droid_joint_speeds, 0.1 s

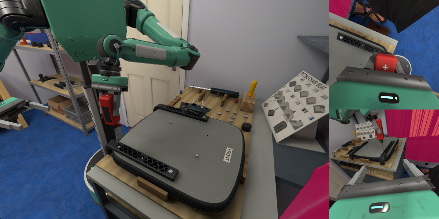R joints -56 30 27 129 -62 48 -89, 292 -318 228, 63 73 -26, 76 -65 -1, 110. L joints 61 14 -77 110 53 -87 34, 480 -92 261, 20 -28 -94, -82 -58 0, 42. Torso joints 806. Base. Camera 947 -195 523, -70 51 -51, 59 80 -1

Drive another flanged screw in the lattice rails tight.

[0.00, 0.00, 0.00, 0.00, 0.00, 0.00, 0.00, 0.00, 0.09, 0.05, 0.18, -0.10, 0.07, -0.11, 0.14, 0.71, 0.000, 0.000, 0.000, 0.00]
